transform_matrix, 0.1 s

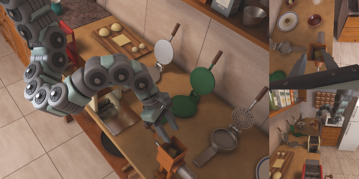R 419 -456 321, 33 -41 -85, -87 -49 -10, 47. Base. Camera 49 -804 1065, 35 58 -74, 88 -47 5
matrix: 0.373 -0.866 0.332 0.419 -0.767 -0.489 -0.415 -0.456 0.522 -0.100 -0.847 0.321; gripper: 0.047
base: 0.000 0.000 0.000

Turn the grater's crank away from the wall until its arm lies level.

matrix: 0.177 -0.902 0.394 0.395 -0.899 -0.311 -0.309 -0.419 0.401 -0.299 -0.866 0.329
